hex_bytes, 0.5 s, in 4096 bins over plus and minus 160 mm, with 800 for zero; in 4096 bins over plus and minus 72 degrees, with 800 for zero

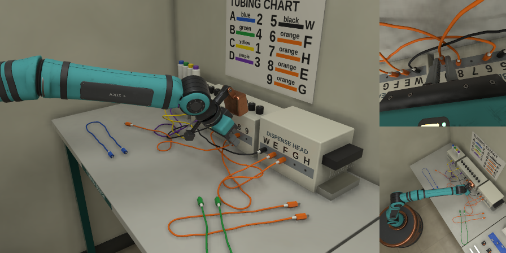R 117 467 909, 52 78 34, -55 0 84, 13. Camera 1384, -1 42 91, 100 3 0

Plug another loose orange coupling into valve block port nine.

6D880A8FF80881680DFFF
